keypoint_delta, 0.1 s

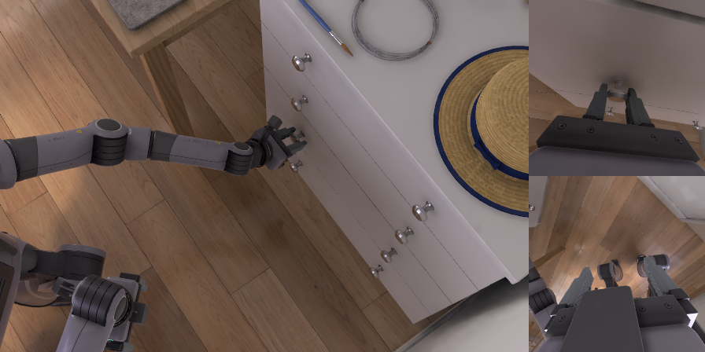R -265 1151 125, 0 100 0, -17 0 -98, 94. L 34 1499 591, 62 63 47, 59 1 -81, 34. Camera 1568, -3 95 31, 100 3 0

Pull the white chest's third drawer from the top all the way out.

R500500500 L491500491482499527522501472
